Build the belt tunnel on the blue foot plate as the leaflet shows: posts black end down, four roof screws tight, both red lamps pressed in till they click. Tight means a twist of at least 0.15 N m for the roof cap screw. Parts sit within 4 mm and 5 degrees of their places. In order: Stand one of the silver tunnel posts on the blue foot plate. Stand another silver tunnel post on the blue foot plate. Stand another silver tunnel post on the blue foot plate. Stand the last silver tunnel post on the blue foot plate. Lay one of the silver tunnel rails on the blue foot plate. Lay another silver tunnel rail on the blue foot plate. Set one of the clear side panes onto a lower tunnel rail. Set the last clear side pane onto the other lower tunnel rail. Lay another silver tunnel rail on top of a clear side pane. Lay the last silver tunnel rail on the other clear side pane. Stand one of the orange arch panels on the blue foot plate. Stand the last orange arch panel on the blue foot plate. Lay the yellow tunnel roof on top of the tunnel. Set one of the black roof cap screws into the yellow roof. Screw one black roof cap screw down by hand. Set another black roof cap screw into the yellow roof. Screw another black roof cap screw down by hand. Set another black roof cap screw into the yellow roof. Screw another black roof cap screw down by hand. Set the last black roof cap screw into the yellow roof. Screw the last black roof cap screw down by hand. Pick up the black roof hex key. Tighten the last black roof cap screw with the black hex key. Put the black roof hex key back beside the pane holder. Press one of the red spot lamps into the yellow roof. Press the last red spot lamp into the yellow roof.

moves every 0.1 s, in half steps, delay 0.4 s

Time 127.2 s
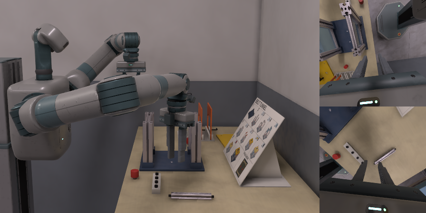C511 R517620570499600500552500414042e473548498 L465582690501600499400501501042e433528771

R507530488501522497500
hold
hold
R498498501500500500500
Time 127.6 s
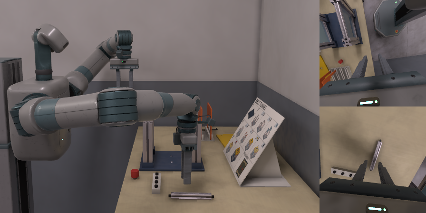C511 R525634563499600500501500400042e473554496 L459581700501600500400501501042e426533776

L497498499
hold
R499504498
R499510498
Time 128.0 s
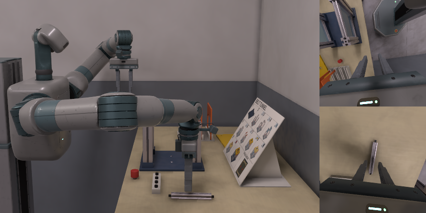C511 R525637561500600500495500400042e473555495 L459581700500600500400500501042e426533775

R500524500
R498540501
R498546501
R498542501
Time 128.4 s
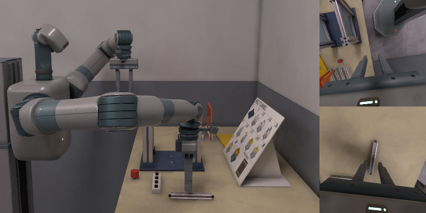C511 R525637562500600500495500400042e473556495 L459581700500600500400500501042e426533775

R498526501500500500500
R498514501
hold
hold
